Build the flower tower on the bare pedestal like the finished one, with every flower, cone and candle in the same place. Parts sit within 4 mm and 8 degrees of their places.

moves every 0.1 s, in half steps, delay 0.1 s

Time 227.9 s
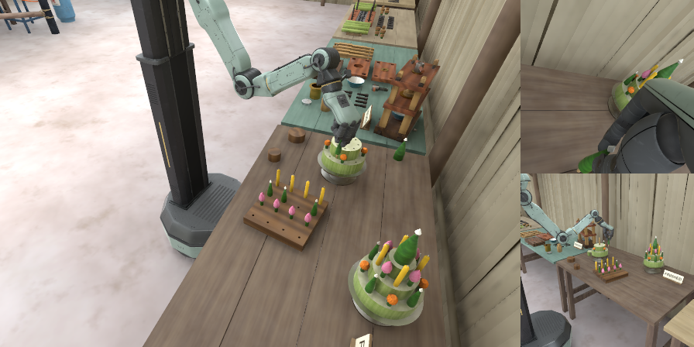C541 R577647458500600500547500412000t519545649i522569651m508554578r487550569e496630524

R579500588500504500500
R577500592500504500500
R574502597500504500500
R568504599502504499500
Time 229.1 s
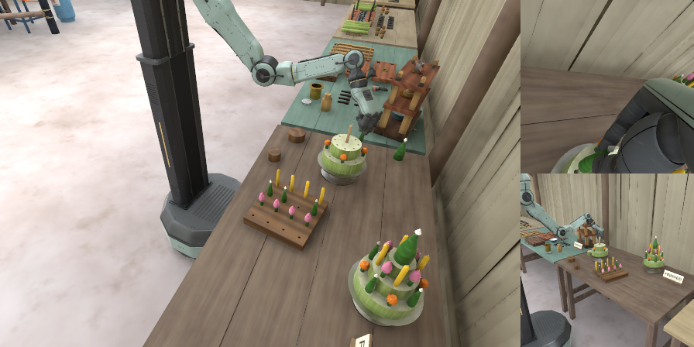C541 R607664497499600500542500409000t519545649i522569651m508554578r487550569e509626542

hold
hold
R497502500495500497500
R493504501492500494500
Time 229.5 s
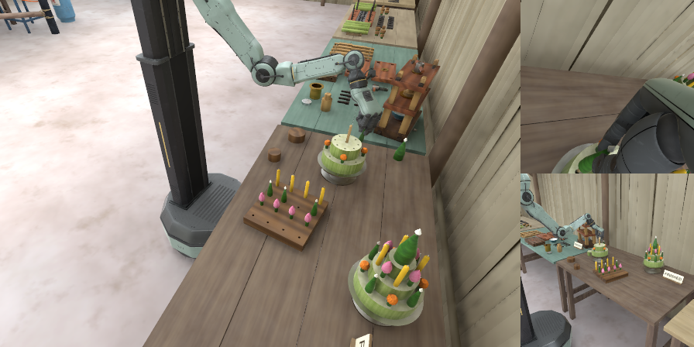C541 R607664497500600500542500409000t519545649i522569651m508554578r487550569e509626542

R494510502
R497514500
R500518500
R502520499
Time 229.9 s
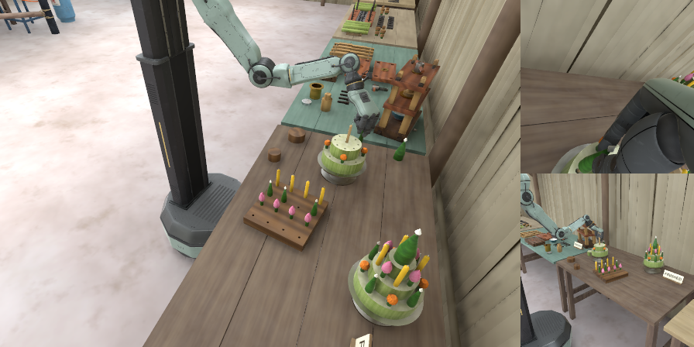C541 R606667497502600497542496409000t519545649i522569651m508554578r487550569e507629544

R500520500
R498518501t501505498i501494498
R500514500t500502499i500498499
R502510499t500499500i500501500
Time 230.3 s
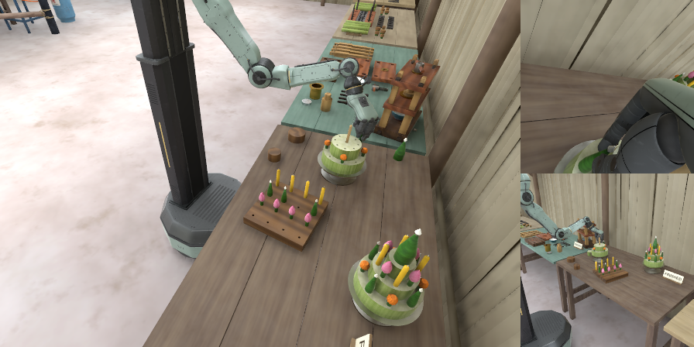C541 R606671497502600497542496409000t520544649i522568651m508554578r487550569e506629544

R500506500
Rt500499500i500501500
Rt500499500i500501500
Rt500497500i499503500
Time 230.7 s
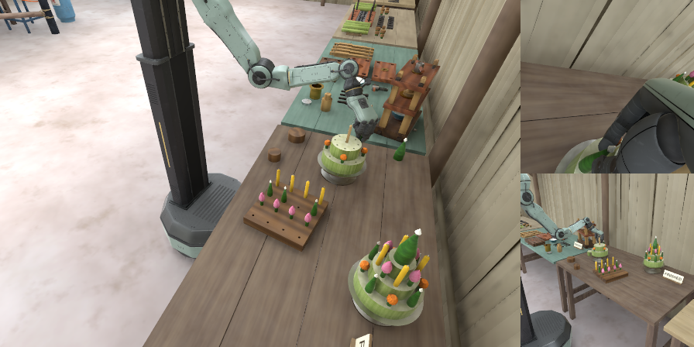C541 R606672497502600497542496409000t519543649i521571651m508554578r487550569e506629544

Rt500494500i499506500m500500502r500499503
Rt500493500i499507500m500499506r500499506
Rm500500505r500499507
Ri500502500m500499508r500499506
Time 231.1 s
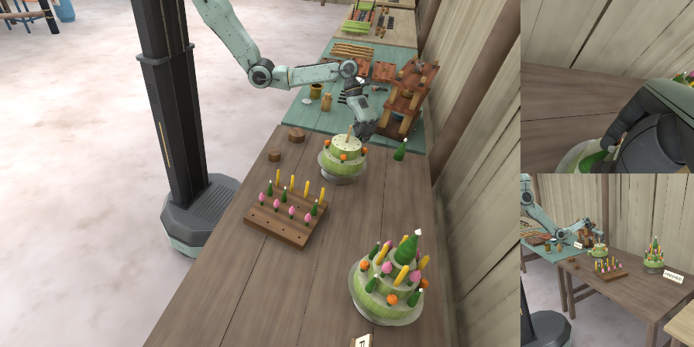C541 R606672497502600497542496409009t519537649i521576651m508553582r487549573e506629544

Rm500498505r500499505
Rm500499504
R499492498m500501502
R499478498
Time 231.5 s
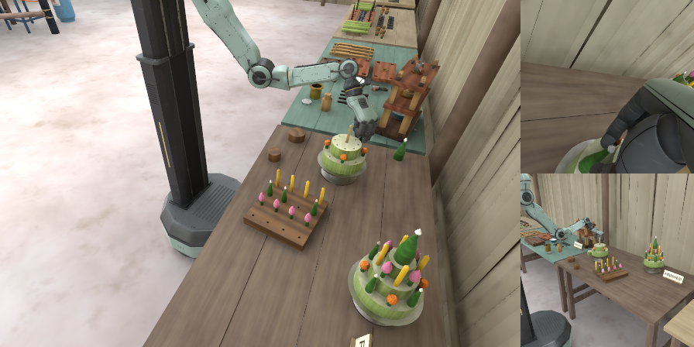C541 R606672497502600497542496409011t519535649i521578651m508552588r487548579e506629544

R496448495
R488420489
R468406475
R447404459500498503500
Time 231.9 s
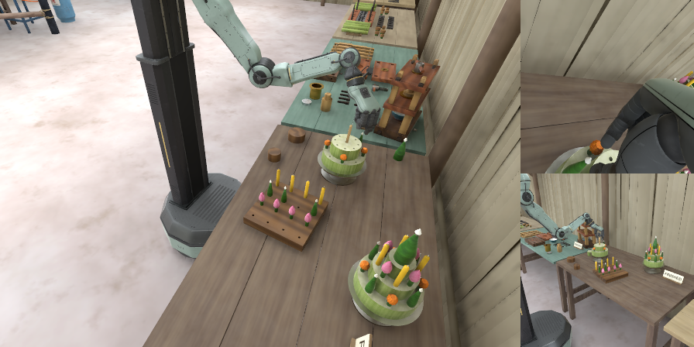C541 R604659495503600496542496409011t519535649i521578651m508553589r487548579e506629543

R425420443501496502500
R411444431501496502500
R403470425503496503500
R400490422503494503500
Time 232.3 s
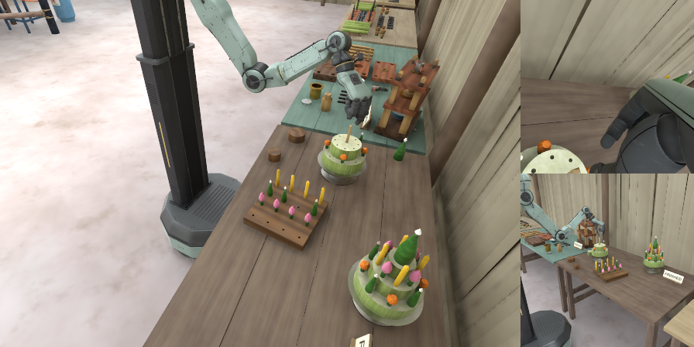C541 R584642480502600497544497410011t519535649i521578651m508553589r487548579e499632535

R402500421
R400504422500496503500
R401520424500494503500
R406538425501496502500
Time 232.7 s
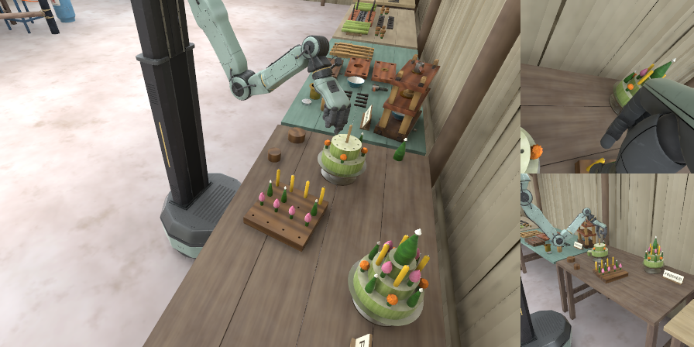C541 R562644463501600498548498413011t519535649i521578651m508553589r487548579e485638529

R412560430501496502500
R420578436501496502500
R424588441501498502500
R427590444498498501500
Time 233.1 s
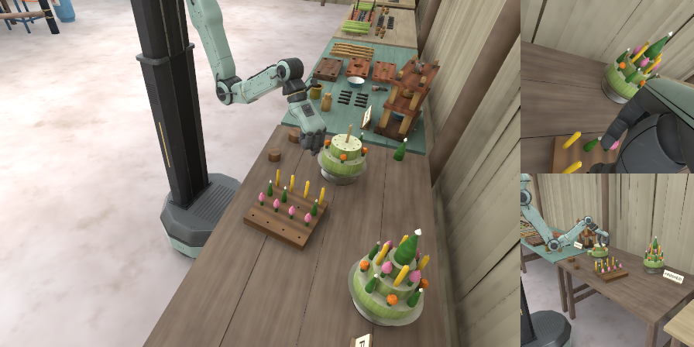C541 R543660449501600500551500414011t519535649i521578651m508553589r487548579e472643529

R431588446498498501500
R439580452500498500500
R457554468500498500500
R477528482
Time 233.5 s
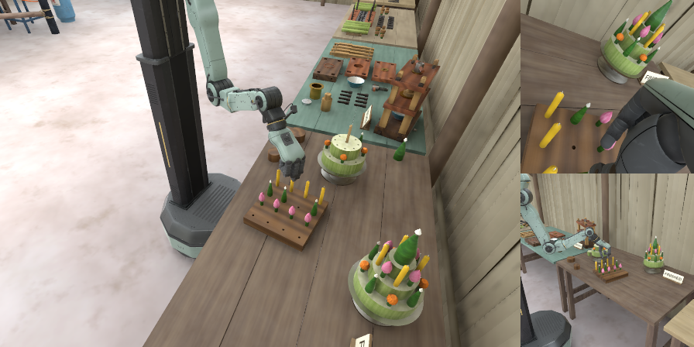C541 R529677440500600501553500415011t519535649i521578651m508553589r487548580e464645531

R492510494
hold
hold
hold
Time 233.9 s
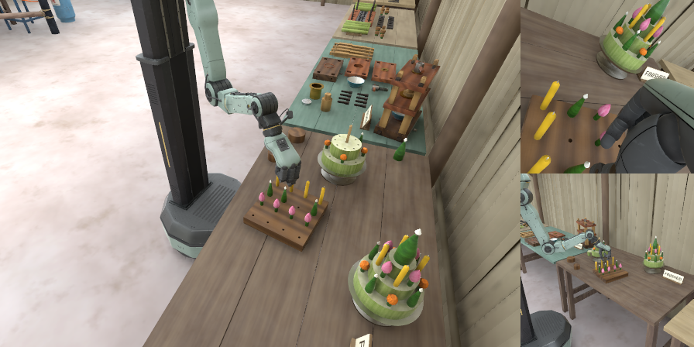C541 R528678439500600500553500415011t519535649i521578651m508553589r487548580e463645531

R500506500
R500514500
R501530502
R501544502
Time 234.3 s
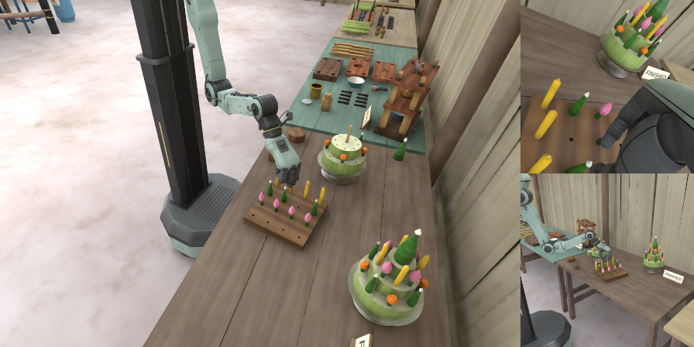C541 R528680439500600500553500415011t519535649i521578651m508553589r487548580e463645531

R500552500
R502550499t500503500i500496500
R500536500t500506500i500493500
R500518500t500506500i501493500
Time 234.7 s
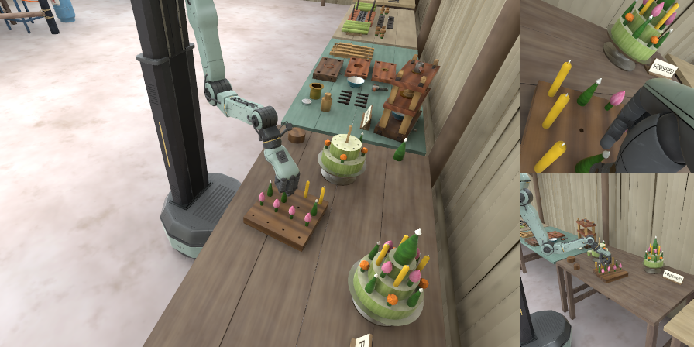C541 R528691439500600500553500415009t519536649i521576651m508553589r487548580e462646533

R500506500t500506500i501492500
Rt500505500i501493500
R500500500t500505500i501492500
Rt501504498i501495498
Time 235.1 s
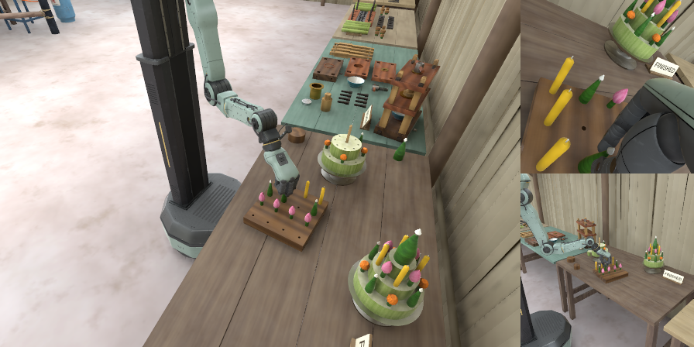C541 R528693439500600500553500415000t519542650i522568652m508553589r487548580e462646533

Rt501508497i501493497m500500496r500500497
Ri501494497r500500496
R500500500t501509498i501497498m500500496
R500492500i501498498m500500496r500500497
